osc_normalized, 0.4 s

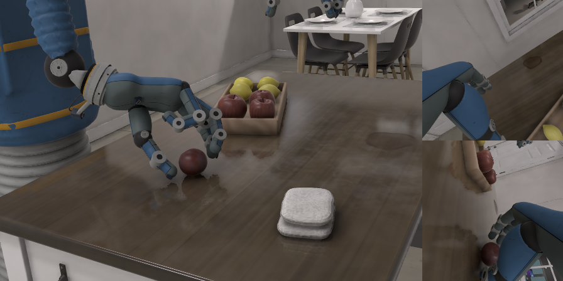R 809 -286 38, 66 -20 -72, 49 85 21, 78, tips 27 23 198, 42 126 200, 11 126 199, -18 64 106. L 813 325 261, 0 0 -100, -100 0 0, 154, tips 27 17 196, 37 -167 198, 7 -168 200, -22 -169 194. Camera 1364 -1111 429, -49 80 -34, 86 50 -6

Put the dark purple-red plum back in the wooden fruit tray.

[-0.001, -0.001, -0.003, 0.000, 0.000, 0.000, 0.31, 0.000, 0.081, 0.000, 0.000, -0.078, 0.001, 0.000, -0.080, 0.001, 0.000, 0.000, 0.000, 0.000, 0.000, 0.000, 0.000, 0.000, 0.000, -1.00, 0.000, 0.000, 0.000, 0.000, 0.000, 0.000, 0.000, 0.000, 0.000, 0.000, 0.000, 0.000]
